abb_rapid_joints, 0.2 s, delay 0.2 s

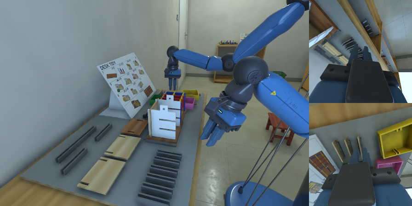R joints 10 35 69 0 -104 80, 626 -308 886, 0 0 -100, -100 0 0, 16. L joints 12 -10 139 5 -109 -145, 393 267 944, 34 0 -94, -66 71 -24, 18. Torso joints 683. Base. Camera 407 724 1267, 29 -86 -42, -95 -30 -4
T_ROB_R: MoveAbsJ [9.7,34.5,69.5,0.1,-103.8,80.4], vmax, fine, tool0;
T_ROB_R: g_MoveTo 16.0;
T_ROB_L: MoveAbsJ [12.4,-10.4,139.2,4.6,-109.0,-145.3], vmax, fine, tool0;
T_ROB_L: g_MoveTo 18.0;
Set_torso [683.0];
Set_base [0.0,0.0,0.0];

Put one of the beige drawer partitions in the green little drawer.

T_ROB_R: MoveAbsJ [9.7,34.6,70.0,0.1,-104.5,80.3], vmax, fine, tool0;
T_ROB_L: MoveAbsJ [12.4,-10.0,139.6,4.6,-110.0,-145.2], vmax, fine, tool0;
Set_torso [675.5];
Set_base [0.0,-0.1,0.0];
